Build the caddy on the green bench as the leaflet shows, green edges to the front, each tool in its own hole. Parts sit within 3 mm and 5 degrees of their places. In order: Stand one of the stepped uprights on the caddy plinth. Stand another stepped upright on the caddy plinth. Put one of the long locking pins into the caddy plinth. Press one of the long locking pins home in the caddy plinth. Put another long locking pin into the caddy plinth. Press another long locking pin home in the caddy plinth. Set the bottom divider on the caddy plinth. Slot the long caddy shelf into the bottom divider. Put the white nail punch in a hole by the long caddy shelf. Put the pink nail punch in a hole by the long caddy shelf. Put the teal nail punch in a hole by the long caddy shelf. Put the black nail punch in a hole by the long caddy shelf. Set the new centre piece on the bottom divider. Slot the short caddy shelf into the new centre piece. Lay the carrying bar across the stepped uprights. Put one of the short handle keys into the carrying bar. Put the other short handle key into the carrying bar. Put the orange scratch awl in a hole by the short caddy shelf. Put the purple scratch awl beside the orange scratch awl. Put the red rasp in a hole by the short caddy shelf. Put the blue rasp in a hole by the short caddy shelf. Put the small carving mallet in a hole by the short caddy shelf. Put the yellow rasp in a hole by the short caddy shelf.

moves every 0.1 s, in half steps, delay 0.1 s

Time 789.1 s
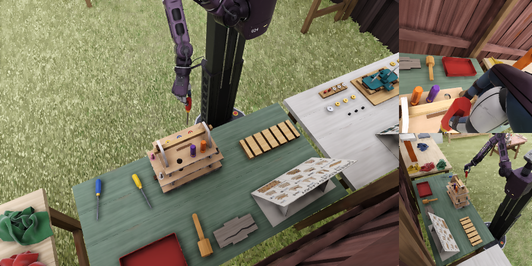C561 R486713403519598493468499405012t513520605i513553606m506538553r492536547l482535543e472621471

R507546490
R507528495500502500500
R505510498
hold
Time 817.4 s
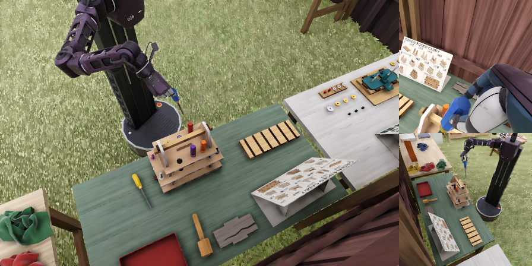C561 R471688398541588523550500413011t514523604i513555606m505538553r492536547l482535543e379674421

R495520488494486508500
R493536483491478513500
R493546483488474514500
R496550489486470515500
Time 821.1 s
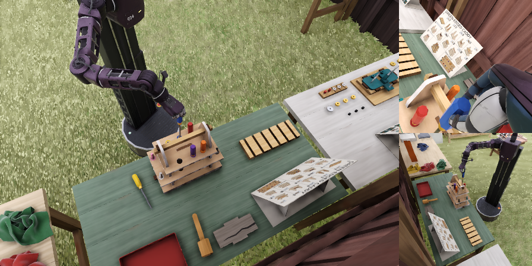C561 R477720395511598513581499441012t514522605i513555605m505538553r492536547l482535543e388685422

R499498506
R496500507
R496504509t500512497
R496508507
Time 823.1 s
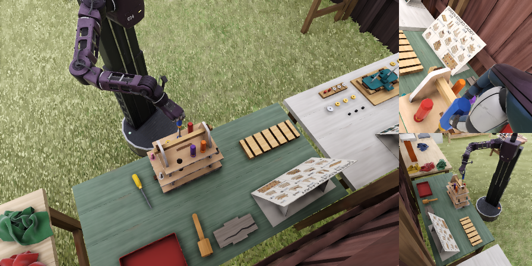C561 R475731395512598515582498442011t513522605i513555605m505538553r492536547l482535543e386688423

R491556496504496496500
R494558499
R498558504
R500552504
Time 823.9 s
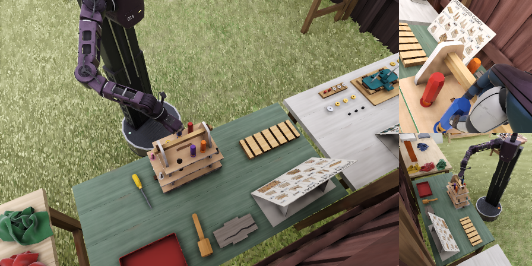C561 R474751394514597517583498444011t513522605i513555605m505538553r492536547l482535543e387697425

R500518504
hold
hold
R499500502t499512497
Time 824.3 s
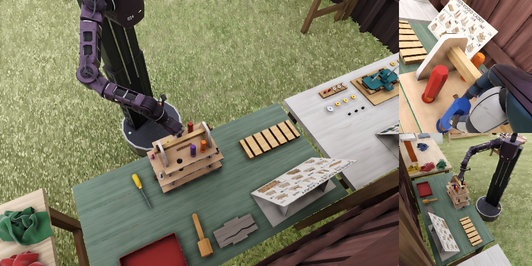C561 R474754395514597517583498444011t513522605i513555605m505538553r492536547l482535543e388698425

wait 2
Rt500506499i501494499
Rt501500500i500499500
Rt500498500i500502500
Rt500496500i500504500
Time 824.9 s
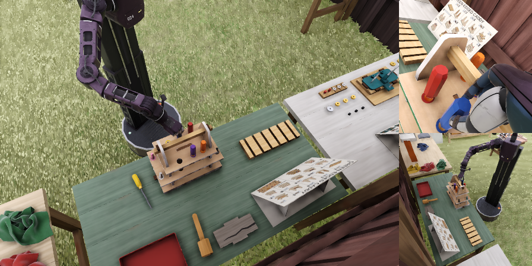C561 R474754394514598517583498444014t513521605i512556606m505538553r492536547l482535543e388698425

Rt500491500i500510500m500500502r500500501l500500501
Rm500501503l501498503
R500498504t500496500m500500505r500497504l500499503
Ri500501500m500500505r500497504l500498504
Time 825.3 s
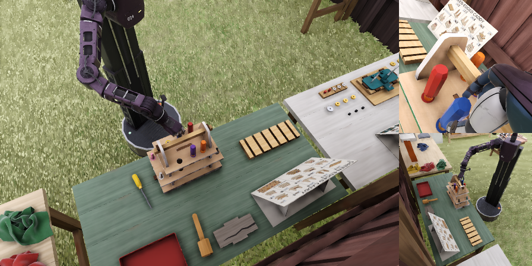C561 R474754394514598517583498444026t513513605i512565606m505538556r492535549l482534545e388698425

Rm500499504r500499505l500499503
Rm500499504r500500503l501499503
R498486504r500500503
R497466505
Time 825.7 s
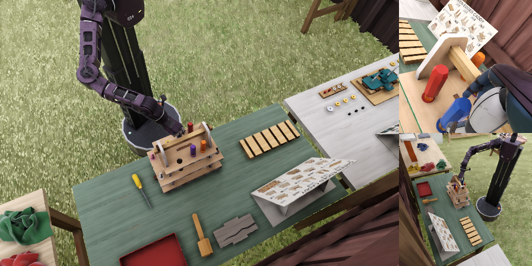C561 R474752395514598517583498444025t513513605i512565606m505537562r492534555l482533549e387698425

R497442505l500500501e485470490
R496424504e486464488
R493420501e485464490
R494434499e490474493
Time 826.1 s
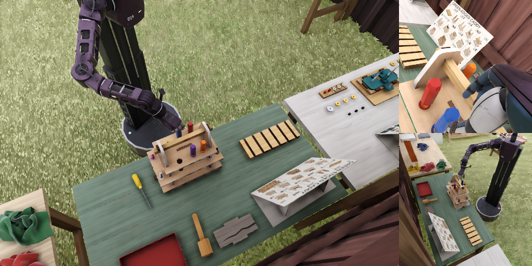C561 R473740395514598517583498444025t513513605i512565606m505537562r492534555l482533550e384692423

R496456498e496484496
R500478500e496490498
R499492502
hold
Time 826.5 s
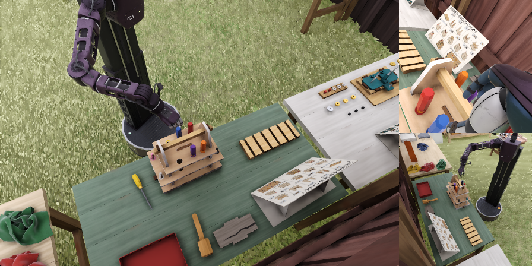C561 R472734394514598517583498444025t513513605i512565606m505537562r492534555l482533550e384689423

hold
hold
B502497502
B505491504
B509484507
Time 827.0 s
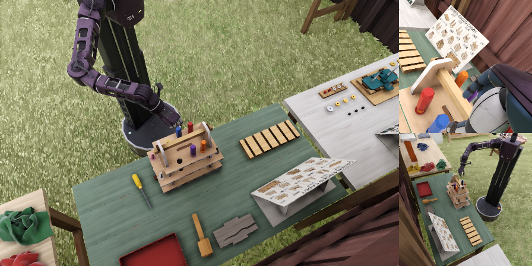C561 R473734394514598517583498444025t513513605i512565606m505537562r492534555l482533550e384689421

B514478510
B517472513
B520466515
B524461518
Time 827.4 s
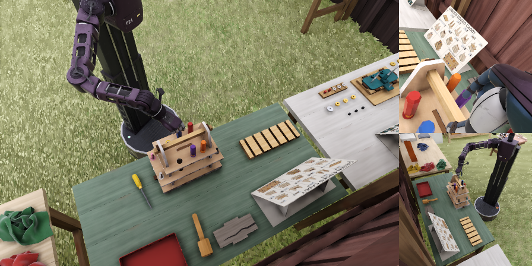C561 R476735384514598518585498447025t513513605i512565606m505537562r492534555l482533550e387689407

B527456520
B529452522
B531448523
B533446524
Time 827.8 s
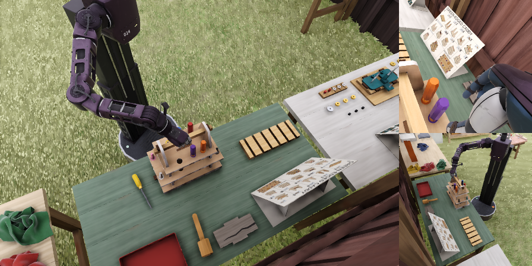C561 R483734366512598518588498452025t513513605i512565606m505537562r492534555l482533550e393689383

B534444525
B536443527
B537442527
B536442527
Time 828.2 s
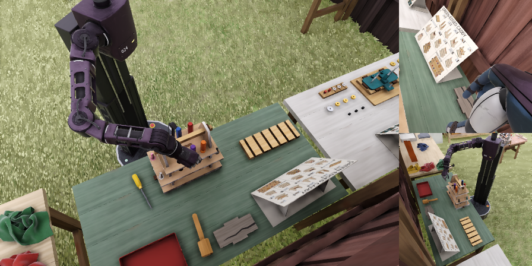C561 R494734345511597519591498459025t513513605i512565606m505537562r492534555l482533550e403689354

B535443526
B534444525
B532447524
B530450523
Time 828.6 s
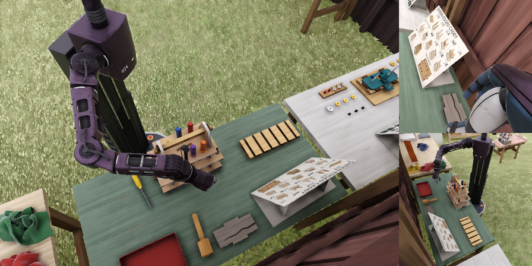C561 R508735321509597520595498467025t513513605i512565606m505537562r492534555l482533550e415689327

B529454521
B526457520
R500498504 B523462517
B520467515
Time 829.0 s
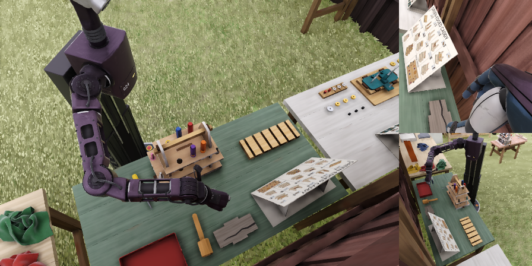C561 R518735308508597521596498473025t513513605i512565606m505537562r492534555l482533550e426689306

B516473512
B512479510
B509486507
B505492504
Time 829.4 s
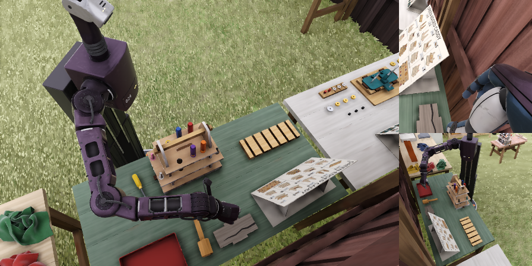C561 R524735300507597521597498476025t513513605i512565606m505537562r492534555l482533550e432689296

hold
hold
hold
hold
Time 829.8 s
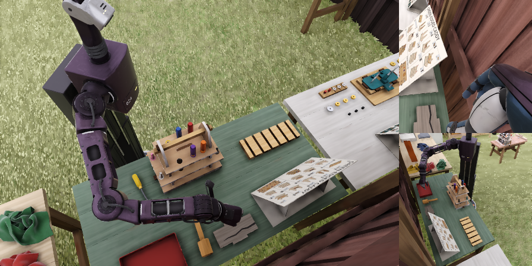C561 R525734300507598521597498476025t513513605i512565606m505537562r492534555l482533550e432689295

hold
hold
R499504502
R498514504e498516499
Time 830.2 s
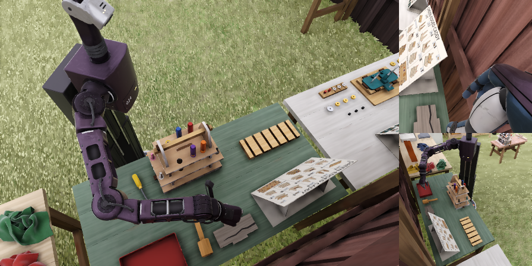C561 R525735299507597521597498476025t513513605i512565606m505537562r492534555l482533550e432689296

R497528505e498532499
R498542504e498544499
R499550502e500550500
R499558502e499554502
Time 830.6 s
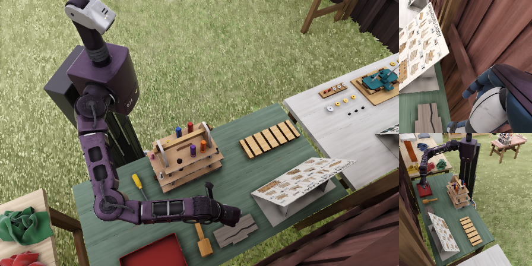C561 R525742299507598521597498476025t513513605i512565606m505537562r492534555l482533550e432697295

R498552504e499550502
R498540504e500540500
R498536504e500538500
R499534502e500536500
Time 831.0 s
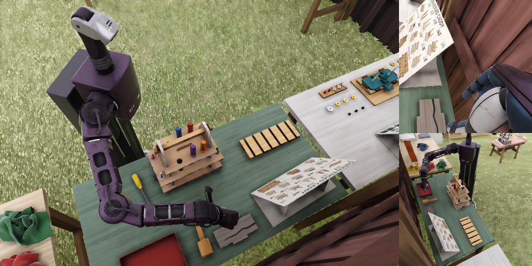C561 R525751299507598521597498476025t513513605i512565606m505537562r492534555l482533550e432706296

R499536502e500536500
R501534503e500536500
R498534504e498538499
R498534504e498538499
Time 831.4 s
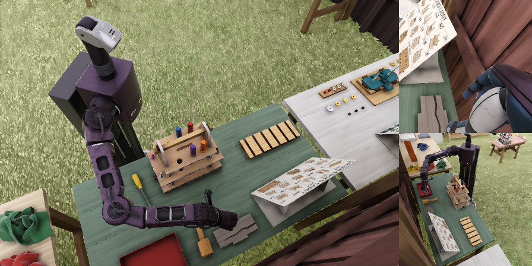C561 R525759299507597521597498476025t513513605i512565606m505537562r492534555l482533550e432713296

R498536504e498538499
R499536502e500538500
R499536502e500538500
R499536502e500538500
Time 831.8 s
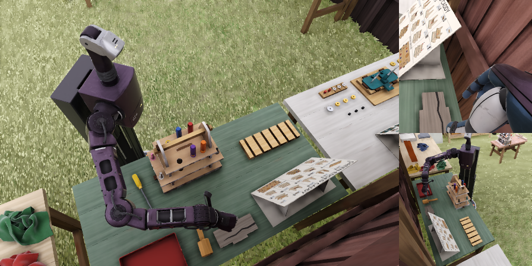C561 R525767299507598521597498476025t513513605i512565606m505537562r492534555l482533550e432721296

R498536504e498538499
R498534504e498538499
R498526504e499534497
Re499520497
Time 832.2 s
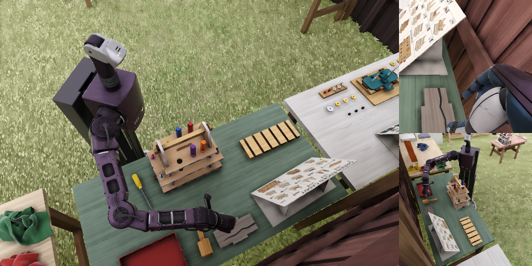C561 R525774299507598521597498476025t513513605i512565606m505537562r492534555l482533550e432728296

hold
hold
hold
hold
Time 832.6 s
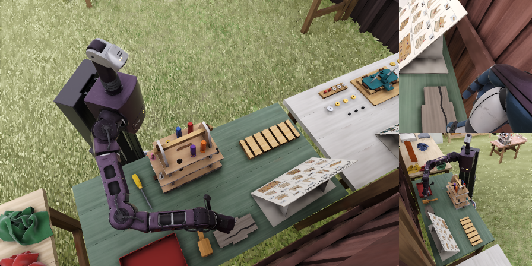C561 R525775299507598521597498476025t513513605i512565606m505537562r492534555l482533550e432729295

hold
R492520485493492501500
R482542464487484503500
R469558446480478504500
